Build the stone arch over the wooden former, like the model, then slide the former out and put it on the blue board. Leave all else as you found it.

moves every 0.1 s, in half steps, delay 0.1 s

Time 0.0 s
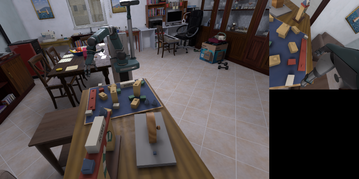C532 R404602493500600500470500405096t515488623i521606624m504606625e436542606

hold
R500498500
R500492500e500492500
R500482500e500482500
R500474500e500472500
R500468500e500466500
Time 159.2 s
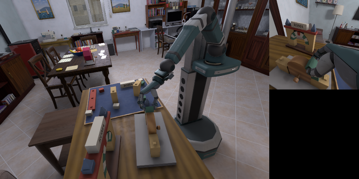C532 R507608378500584445400498496035t514520624i521570626m504571625e594519456

Rt501500500i499500500m500499500
Rt500498500i500502500m500502500
Rt500496500i500504500m500504500
Rt500491500i500513500m500511500
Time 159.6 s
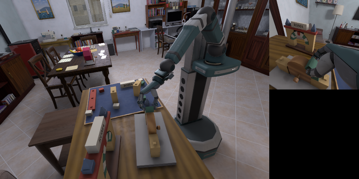C532 R507608378500584445400498496039t514518624i521572626m504572625e594519456

Rt500491500
Rt501495500i500508499
Rt501499500i500501499
Ri500499500
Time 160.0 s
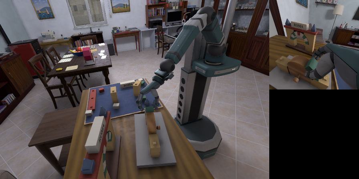C532 R507608378500584445400498496057t515510624i521583625m504582625e594519456

Rt500501500
R500492500
R500474500
R506456498500498500500
R511440495
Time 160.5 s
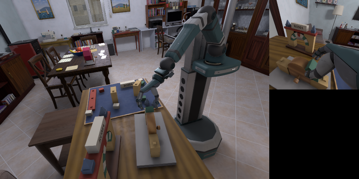C532 R507605378500584445400498496056t515511624i521582626m504582625e594518457

R531438485503494501500
R558446472505486502500
R582462462507482501500
R594478460507480501500
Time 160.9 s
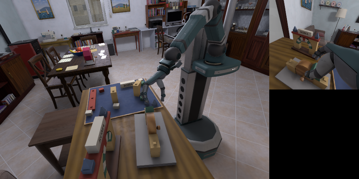C532 R516593374503585447401497489056t515511624i521582626m504582625e601512459

R601488461507478501500
R604492464508476503500
R605494466508476503500
R606494470508476503500
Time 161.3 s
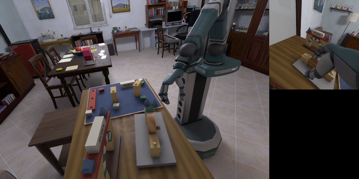C532 R540590366510588454405496470056t515511624i521582626m504582625e613505460

R606494474508476503500
R608492478507476501500
R609492481507476501500
R609492488506474504500
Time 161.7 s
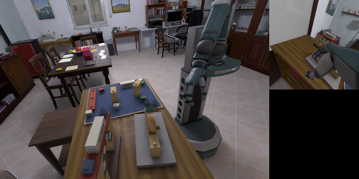C532 R560589363515590460411495455056t515511624i521582626m504582625e620502462

R607494493506474504500
R602494495506476504500
R592494499505478502500
R585494502505480502500
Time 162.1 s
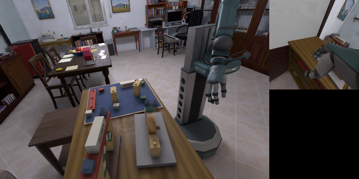C532 R584588362519593468422495438056t515511624i521582626m504582625e629498468

R575494504505482502500
R564496504505484502500
R554496504503488501500
R543498504503490501500
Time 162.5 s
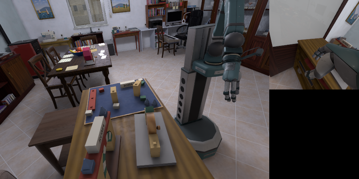C532 R597587364520594473429495430056t515511624i521582626m504582625e633496471

R529498503503492501500
hold
hold
hold
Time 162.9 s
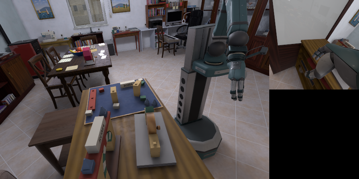C532 R601586364521595475432496427056t515511624i521582626m504582625e635495473

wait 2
B501500497
B502500491
B504500483
B506500476
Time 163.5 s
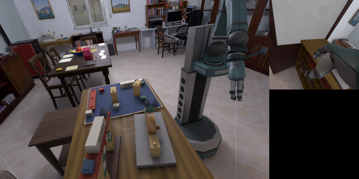C532 R599586364520595475431496428056t515511624i521582626m504582625e634495472

B508500469
B509500463
R498500501 B511500457
B512499451
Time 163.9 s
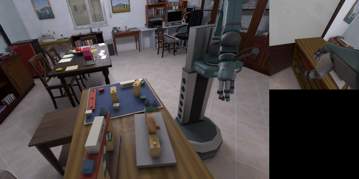C532 R588586365518595473425496434056t515511624i521582626m504582625e632495470

B513499445
B515499441
R498500501 B516499437
B517499432
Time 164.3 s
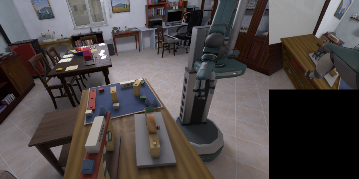C532 R567586370514595471415496447056t515511624i521582626m504582625e627495466

B518499428
B519499425
B519498422
B520498420
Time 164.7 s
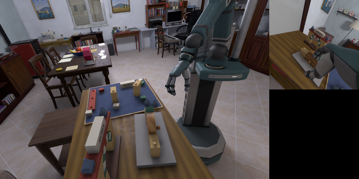C532 R540586381507595468406496466056t515511624i521582626m504582625e619495461

B521498419
B521498417
B521498417
B521498417
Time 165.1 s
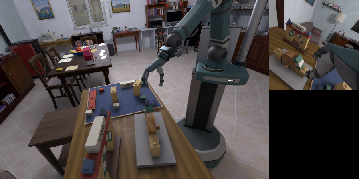C532 R512587401499595468401496491056t515511624i521582626m504582625e610495459

R499500502 B521498417
B520498418
B520498420
B519498422
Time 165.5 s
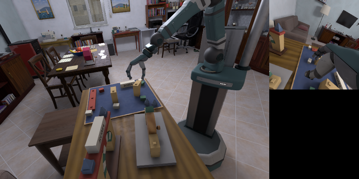C532 R489587431490595469402496519056t515511624i521582626m504582625e597495459

B519498425
B518498428
B517498432
B516498436
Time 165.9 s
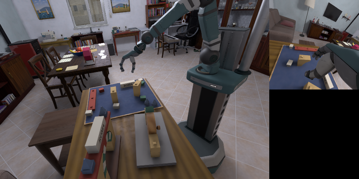C532 R477587455484595472408496539056t515511624i521582626m504582625e590495461

B515498441
B513499446
R500500500 B512499452
B511499456
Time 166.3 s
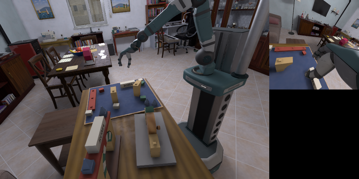C532 R471587479479595476416496555056t515511624i521582626m504582625e584495464

B509499462
R500500500 B507499468
B506499474
B504499481
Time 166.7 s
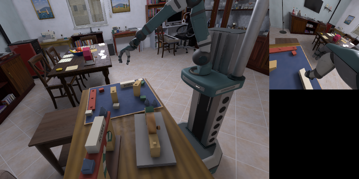C532 R470587495476595478423496564056t515511624i521582626m504582625e580495467

R499500498 B502499489
hold
hold
hold
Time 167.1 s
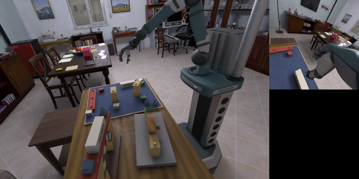C532 R470586499475595479426496567056t515511624i521582626m504582625e579495468

R483506489502496499500 B500500500
R465512477501490497500
R450520466503486497500
R439524455503482497500
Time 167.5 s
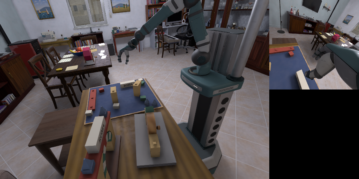C532 R466588497477595479423496564056t515511624i521582626m504582625e575496468

R433526444505480496500
R428528436506478498500
R427528430506478498500
R429528427505478496500
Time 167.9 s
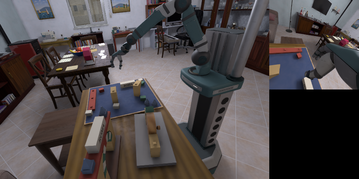C532 R453593486483596479415496552056t515511624i521582626m504582625e563501468

R431528422506478498500
R434528418506478498500
R438526417504478499500
R441528416504480499500
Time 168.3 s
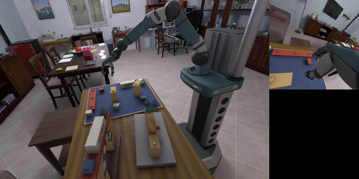C532 R436600468490598481406497534056t515511624i521582626m504582625e546511464

R443528415504480499500
R446526412506478498500
R450526410506478500500
R454526409504480500500
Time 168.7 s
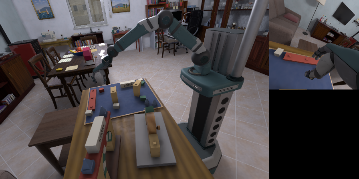C532 R425606452495598483402499521056t515511624i521582626m504582625e538519459

R457526405504480499500
R459524406504480499500
R465526411504482500500
R471528419504484500500
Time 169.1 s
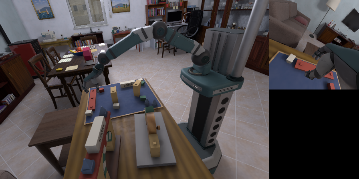C532 R415612430499599487400500504056t515511624i521582626m504582625e527535449

R477532430502486499500
R481538441502488499500
R488542458503492501500
R494542472501496502500
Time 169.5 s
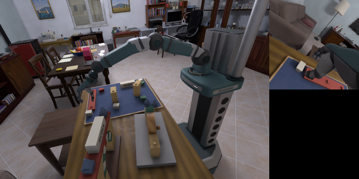C532 R410619417501599490400500494056t515511624i521582626m504582625e523545444

R497536486
R498532494500500500500
R499518498
hold
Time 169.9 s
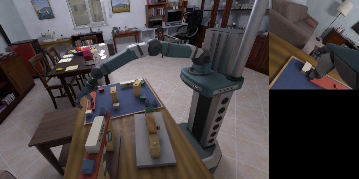C532 R409627413501599490400500492056t515511624i521582626m504582625e521551443

hold
hold
hold
R500518500
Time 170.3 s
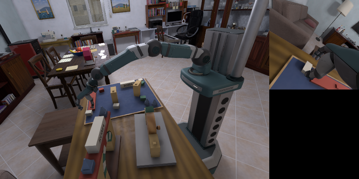C532 R409628413501599490400500492056t515511624i521582626m504582625e521552443

R500534500502498499500
R500540500
R500538500
R500532500
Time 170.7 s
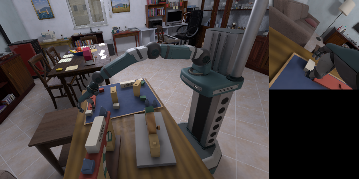C532 R409635413501600490400501491056t515511624i521582626m504582625e519556442

R500524500
R500512500
hold
R500500500
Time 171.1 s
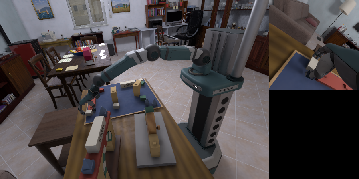C532 R409639413501600490400501491056t515511624i521582626m504582625e519558442

hold
Rt500505500i500495500m500495500
hold
Rt500505500i500495500
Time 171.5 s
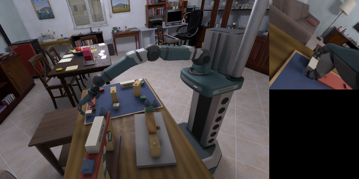C532 R409639413501600490400501491052t515513624i521580626m504580625e519558442

Rt500504500i500495500m500495500
Rt500504500i500495500
Rt500504500i500494500m500496500
Rt500504500i500494500m500496500
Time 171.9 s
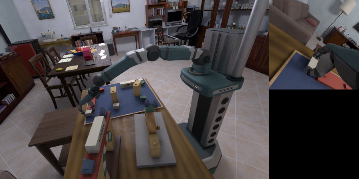C532 R409639413501600490400501491040t515519624i521573626m504574625e519558442

Rt500504500i500494500m500496500
Rt500499500i500499500m500496500
Rt500501500i500497499m501500500
Rt500508499i500494499m500499500
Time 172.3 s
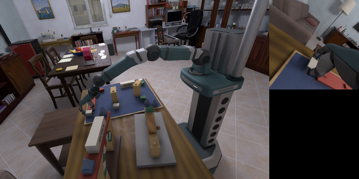C532 R409639413501600490400500491038t515518625i521571626m504571625e519558442

Rt501514497i500491498m500498499
R501498502t501517497i500490498m500496499
R501484502
R500466500i499489497m500495498
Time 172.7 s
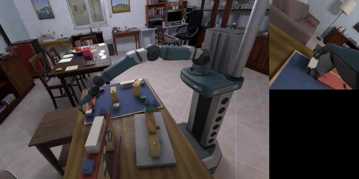C532 R409638413501600491400501491035t515520624i522570626m504571625e519558442

R501448504
R504436511500502500500m500495499
R512424530498506501500
R520422550498510501500
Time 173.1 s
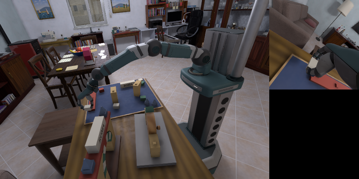C532 R411624416501599490400500493035t515520624i521569625m504571625e522547444

R528432571496514501500
R535446583496516500500
R540458592496518500500
R546468596496518500500
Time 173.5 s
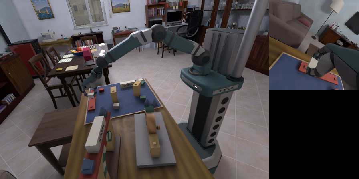C532 R418612433498599487400499505035t515520624i521569625m504571625e530530452

R550478596496520500500
R554484595496520500500
R558484593496520500500
R562484592496520501500
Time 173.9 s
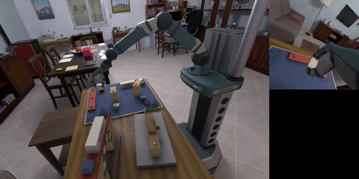C532 R429608453495599484402499521035t515520624i521569625m504571625e540517459

R565484590496522501500
R566486588496522500500
R569484585496522500500
R572484581496522501500
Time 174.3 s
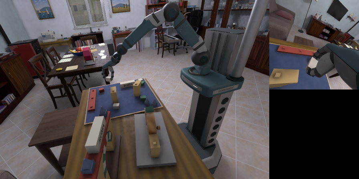C532 R444604471491598481407498536035t515520624i521569625m504571625e551508465

R575484576496520501500
R572486569496520501500
R566488558496518501500
R560488550498516501500
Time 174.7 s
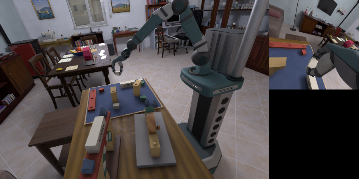C532 R459601485486597480414498550035t515520624i521569625m504571625e563501468

R553490542498514501500
R546492536498512501500
R539492528497510499500
R530494523497508499500
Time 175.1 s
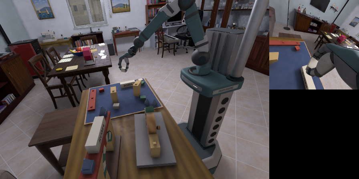C532 R469599493483596480419498558035t515520624i521569625m504571625e571498469

R518496512500504500500
hold
hold
hold
B496500499
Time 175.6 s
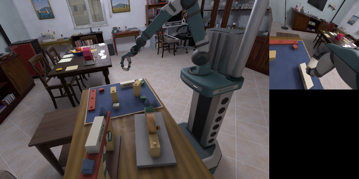C532 R471599494483596480420498560035t515520624i521569625m504571625e573497469

B485500497
B470500494
B456500491
B448501489
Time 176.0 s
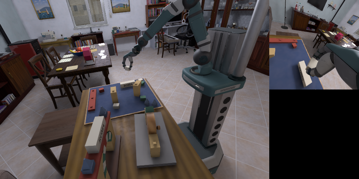C532 R480599498483597480420498560035t515520624i521569625m504571625e584497472

B446501489
B450501491
B459500494
B472500496
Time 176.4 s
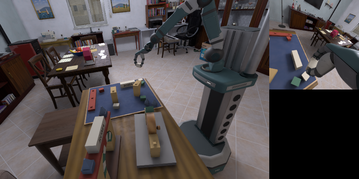C532 R503599508482596481422498563035t515520624i521569625m504571625e605497479

R496502500
hold
hold
hold
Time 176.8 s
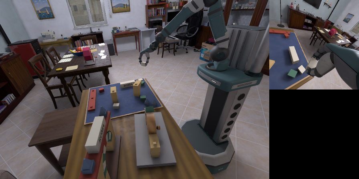C532 R508599510482596481423498563035t515520624i521569625m504571625e608497480

hold
hold
hold
R502482514496506502500
